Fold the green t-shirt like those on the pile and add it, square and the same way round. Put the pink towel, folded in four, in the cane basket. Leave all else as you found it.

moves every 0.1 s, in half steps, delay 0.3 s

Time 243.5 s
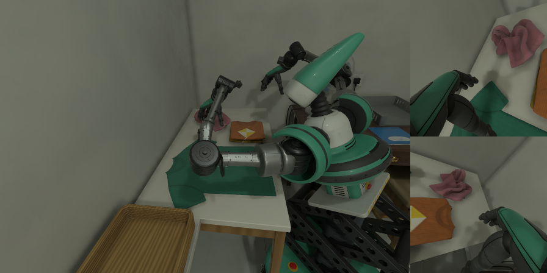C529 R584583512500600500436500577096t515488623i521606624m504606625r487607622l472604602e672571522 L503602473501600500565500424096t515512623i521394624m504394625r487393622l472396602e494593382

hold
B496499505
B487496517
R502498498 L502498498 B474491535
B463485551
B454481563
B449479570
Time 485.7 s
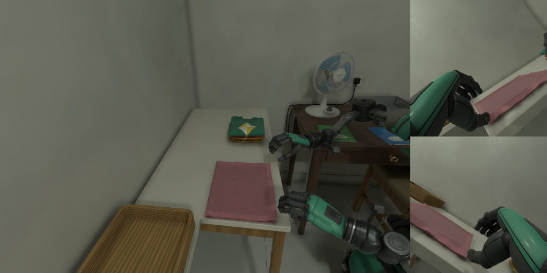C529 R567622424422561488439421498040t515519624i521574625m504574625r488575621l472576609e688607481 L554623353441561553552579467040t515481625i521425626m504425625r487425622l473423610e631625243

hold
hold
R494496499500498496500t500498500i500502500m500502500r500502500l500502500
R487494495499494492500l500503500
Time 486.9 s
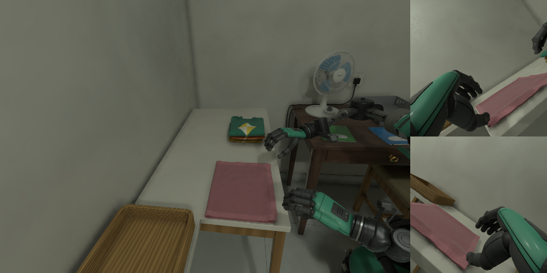C529 R562618421434573481428431490053t515513624i521581625m504581625r488581621l473583609e682606481 L556620352441561553552579467040t515481625i521425626m504425625r487425622l473423610e632623242

R463496480510482481500t500493500i500507500m500507500r500507500l500507499
R463496478510482481500t500498500i500502500m500502500r500502500l500502500
R461498476510482481500t500493500i500507500m500507500r500507500l500506498
R459500473512482482500t500497500i500502500m500503500r500502500l500502499
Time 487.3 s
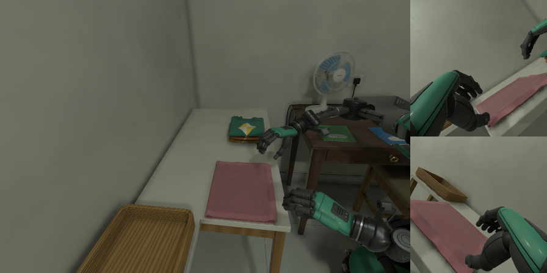C529 R556617418447582478421443478063t515508625i521586625m504586625r487587621l472589609e671603479 L556620352441561553552579467040t515481625i521425626m504425625r487425622l473423610e632623242

R456502469514480480500t500492500i500507500m500508500r500507500l500506497
R451506463516478480500t500497500i500502500m500503500r500503500l500502499
R449510460518476480500t500492500i500507500m500507500r500508500l500506497
R447514458518474480500t500497500i500503500m500503500r500504500l500503499
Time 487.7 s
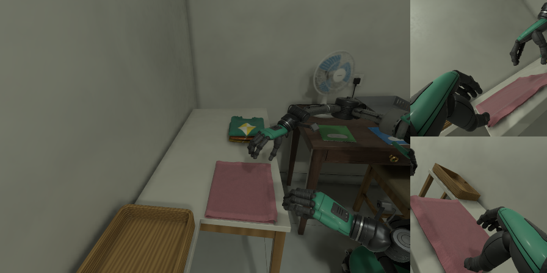C529 R548617413462590479418456464074t515502625i521592626m504592625r487592622l472594608e658600474 L556620352441561553552579467040t515481625i521425626m504425625r487425622l473423610e632623242

R449516460518476482500t501492499i500507500m500508500r500508500l500506497
R451518461516478482500t501497500m500504500r500504500l500502499
R458522465514480484500t501493499i500506499m500507500r500507500l500504498
R462522470513482486500t500496499
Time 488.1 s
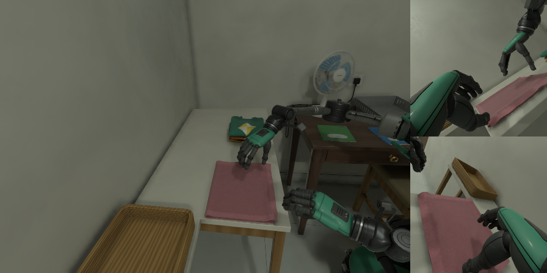C529 R539620405479597485420474446088t514495625i521598626m504598626r487599622l472599605e641598462 L556620352441561553552579467040t515481625i521425626m504425625r487425622l473423610e632623242

R471522477511486491500
R480522484509490493500
R485524490507492495500
R487526491505494495500
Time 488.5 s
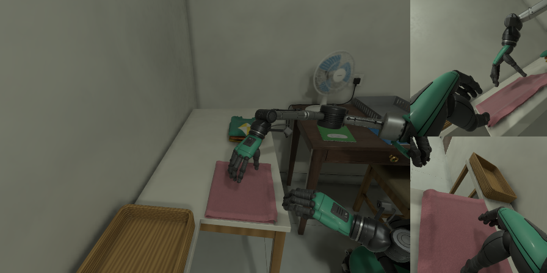C529 R530624398493599492427490432096t515489623i522604625m504605626r487606622l472602604e627596446 L556620352441561553552579467040t515481625i521425626m504425625r487425622l473423610e632623242

R491528493504496498500
R493524495504496498500
R496520498
R498514498
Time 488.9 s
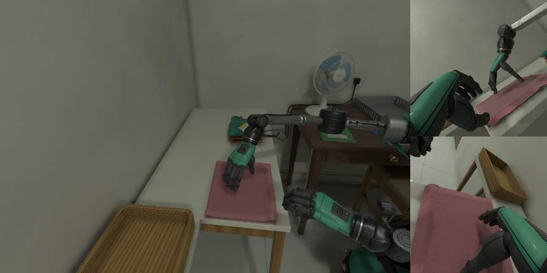C529 R527629396498600497431497427096t515488623i522605624m504606626r487607622l472604603e622596435 L556620352441561553552579467040t515481625i521425626m504425625r487425622l473423610e632623242

hold
R502502500
hold
hold
